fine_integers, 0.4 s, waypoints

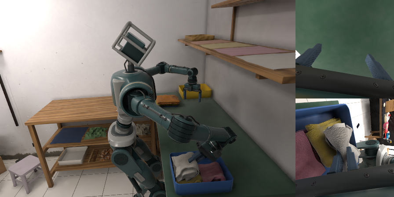R 284 -366 104, -75 7 -65, -65 7 76, 11. L 461 212 185, 0 0 -100, 72 -69 0, 110. Base. Camera 55 -1073 723, 5 93 -36, 99 -8 -7
28379,-36590,10367,16351,-18048,-8203,1064,46081,21228,18495,28894,12263,-58,10975,0,0,0

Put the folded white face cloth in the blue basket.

35654,-37328,9002,17010,-18667,-7425,650,46075,21221,18522,28892,12262,-57,10975,0,-8,-3
